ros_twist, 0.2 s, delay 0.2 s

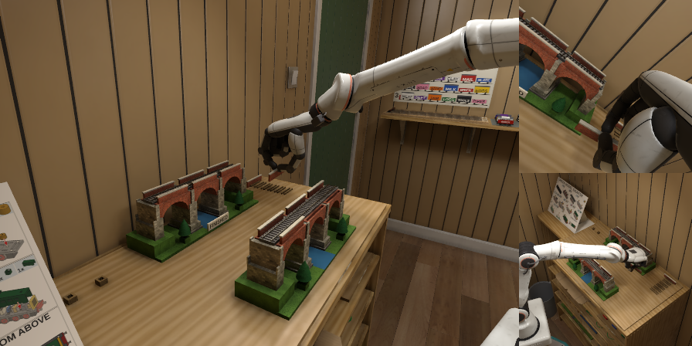R 746 62 125, 19 2 -98, 93 33 18, 0, tips 24 56 155, 26 77 157, 9 63 90, -14 58 82, -31 59 74. Base. Camera 72 667 417, 74 -59 -32, -62 -79 2

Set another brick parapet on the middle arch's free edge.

twist: {linear: {x: -0.226, y: 0.100, z: 0.079}, angular: {x: -0.11, y: 0.05, z: 0.01}}
gripper: {position: 0.000}
thumb: {thumb_x: 0.000, thumb_y: 0.000, thumb_z: 0.000}
index: {index_x: 0.000, index_y: 0.000, index_z: 0.000}
middle: {middle_x: 0.000, middle_y: 0.000, middle_z: 0.000}
ring: {ring_x: 0.002, ring_y: 0.007, ring_z: -0.008}
little: {little_x: 0.000, little_y: 0.000, little_z: 0.000}
cmd_vel: {linear: {x: 0.000, y: 0.000}, angular: {z: 0.00}}
